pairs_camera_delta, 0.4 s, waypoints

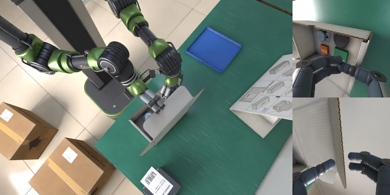R 47 50 584, 69 72 5, 15 -7 -99, 25, tips 0 -21 128, 12 22 130, -12 22 130. L 105 0 798, -10 74 66, 66 -45 60, 0, tips 0 2 126, 12 -6 130, -12 -5 130. Base. Camera 846, -11 -32 -94

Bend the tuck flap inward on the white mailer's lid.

R: position x=-33 y=-37 z=-16 rotation rx=+7.8 ry=-7.7 rz=+1.7 grip=+5 thumb thumb_x=+0 thumb_y=-3 thumb_z=+1 index index_x=+0 index_y=+2 index_z=+1 middle middle_x=+0 middle_y=+1 middle_z=+1 | L: position x=-1 y=+1 z=+5 rotation rx=-0.3 ry=+0.0 rz=+0.1 thumb thumb_x=+0 thumb_y=+0 thumb_z=+2 index index_x=+0 index_y=+1 index_z=+0 middle middle_x=+0 middle_y=+2 middle_z=-1 | base forward=+0 left=+0 turn_left=+0.0
